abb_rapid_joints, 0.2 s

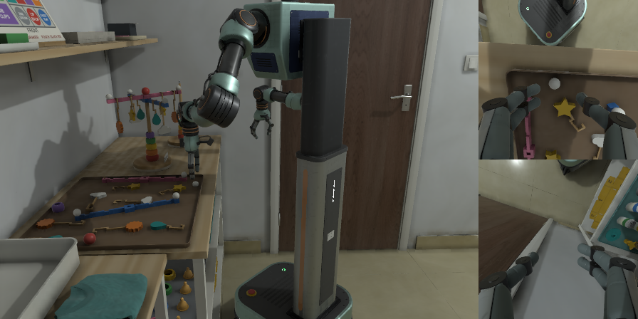R joints 5 10 91 3 -89 -67, 468 -321 856, 11 -13 -99, 40 91 -7, 59, tips 0 -39 146, 12 37 147, -12 38 146. L joints -39 42 128 32 -82 -19, 232 341 888, 1 -1 -100, -71 70 -1, 54, tips 0 36 145, 12 -35 146, -12 -35 147. Torso joints 846. Base. Camera -824 1149 1390, 67 -67 -33, -71 -70 -2
T_ROB_R: MoveAbsJ [4.5,9.7,91.4,2.5,-89.4,-66.7], vmax, fine, tool0;
T_ROB_R: g_MoveTo 59.4;
T_ROB_R: Set_thumb [0.0,-38.9,145.8];
T_ROB_R: Set_index [11.5,37.5,146.7];
T_ROB_R: Set_middle [-11.5,37.6,146.4];
T_ROB_L: MoveAbsJ [-39.1,42.5,128.4,31.9,-81.7,-19.4], vmax, fine, tool0;
T_ROB_L: g_MoveTo 54.2;
T_ROB_L: Set_thumb [0.0,36.1,145.4];
T_ROB_L: Set_index [11.5,-35.3,146.5];
T_ROB_L: Set_middle [-11.5,-35.1,146.6];
Set_torso [846.1];
Set_base [0.0,0.0,0.0];

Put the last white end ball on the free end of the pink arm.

T_ROB_R: MoveAbsJ [4.5,9.7,91.5,2.6,-89.4,-66.7], vmax, fine, tool0;
T_ROB_R: g_MoveTo 60.2;
T_ROB_R: Set_thumb [0.0,-39.2,145.9];
T_ROB_R: Set_index [11.5,37.8,146.8];
T_ROB_R: Set_middle [-11.5,38.0,146.4];
T_ROB_L: MoveAbsJ [-39.1,42.6,128.3,31.9,-81.6,-19.4], vmax, fine, tool0;
T_ROB_L: g_MoveTo 54.6;
T_ROB_L: Set_thumb [0.0,36.2,145.4];
T_ROB_L: Set_index [11.5,-35.7,146.5];
T_ROB_L: Set_middle [-11.5,-35.4,146.7];
Set_base [0.2,-1.0,-0.1];
